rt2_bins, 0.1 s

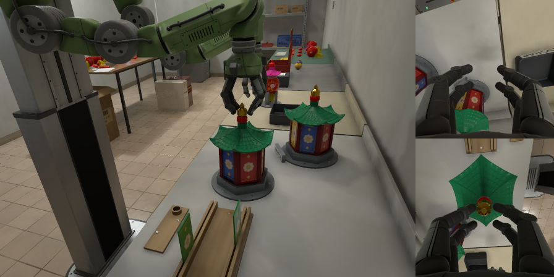R 556 4 228, 0 0 -100, -100 5 0, 30, tips 18 -23 146, 18 23 147, -18 23 146, -18 -23 146. L 534 325 180, 7 -2 -100, 26 97 0, 44, tips 18 30 147, 18 -30 146, -18 -30 147, -18 30 147. Base. Camera 704 -679 473, -32 84 -43, 94 33 -6

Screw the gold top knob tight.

0 125 127 128 128 128 169 194 128 128 128 128 128 128 128 128 128 128 128 128 128 128 128 128 128 128 166 128 128 128 128 128 128 128 128 128 128 128 128 128 128 128
